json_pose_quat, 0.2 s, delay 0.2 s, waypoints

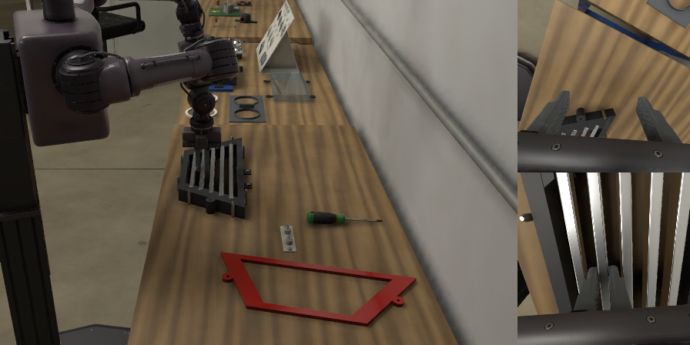R 415 66 44, 0 0 -100, 94 -34 0, 11. L 523 397 220, 19 -4 -98, 98 0 19, 80. Base. Camera -65 -1492 845, 35 82 -45, 92 -38 2
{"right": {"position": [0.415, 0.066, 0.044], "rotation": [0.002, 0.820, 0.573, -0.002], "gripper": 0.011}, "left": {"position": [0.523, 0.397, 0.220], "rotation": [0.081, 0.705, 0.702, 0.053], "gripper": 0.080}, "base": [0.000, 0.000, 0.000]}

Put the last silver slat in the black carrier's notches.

{"right": {"position": [0.415, 0.066, 0.042], "rotation": [0.004, 0.818, 0.575, 0.002], "gripper": 0.000}, "left": {"position": [0.523, 0.396, 0.220], "rotation": [0.080, 0.707, 0.700, 0.052]}, "base": [0.000, 0.000, 0.001]}
